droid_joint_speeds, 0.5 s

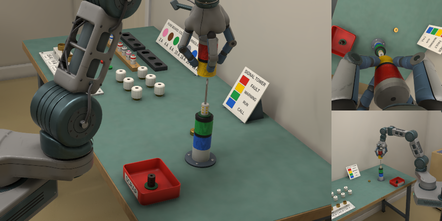R joints 66 -47 19 75 -10 76 43, 560 -277 305, 18 -2 -98, 60 -79 12, 45, tips 0 -33 156, 31 0 157, 0 31 157, -32 0 157. Torso joints 596. Base. Camera -675 -787 852, 79 40 -47, 47 -88 5

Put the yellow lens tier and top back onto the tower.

[0.13, -0.17, 0.08, 0.14, 0.11, -0.22, -0.06, 0.81, 0.000, 0.000, 0.000, 0.000, 0.000, 0.000, 0.000, 0.000, 0.000, 0.000, 0.000, 0.000, -0.001, 0.000, 0.000, 0.000]
